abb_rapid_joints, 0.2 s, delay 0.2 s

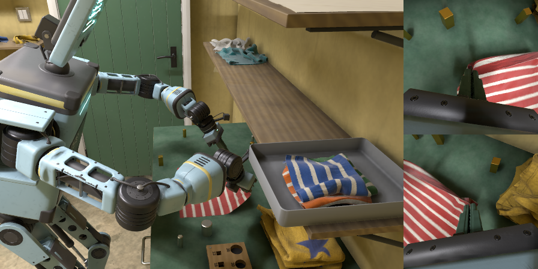R joints 93 33 -79 76 -103 50 -4, 665 -134 911, 42 42 -80, 71 -70 0, 2. L joints 94 33 -85 86 -126 55 39, 650 138 894, 53 -21 -82, -37 -93 0, 3. Torso joints 453. Base. Camera 411 -1012 1600, 10 88 -47, 99 -12 0
T_ROB_R: MoveAbsJ [92.9,32.7,-79.5,76.1,-102.6,50.3,-3.7], vmax, fine, tool0;
T_ROB_R: g_MoveTo 1.5;
T_ROB_L: MoveAbsJ [93.5,32.7,-85.3,85.6,-125.8,55.2,39.2], vmax, fine, tool0;
T_ROB_L: g_MoveTo 3.0;
Set_torso [452.7];
Set_base [0.0,0.0,0.0];

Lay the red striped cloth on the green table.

T_ROB_R: MoveAbsJ [94.4,35.9,-82.2,84.1,-104.6,52.2,1.8], vmax, fine, tool0;
T_ROB_R: g_MoveTo 0.0;
T_ROB_L: MoveAbsJ [94.1,34.7,-85.2,90.7,-124.3,59.4,40.9], vmax, fine, tool0;
T_ROB_L: g_MoveTo 5.6;
Set_base [0.1,0.2,0.0];
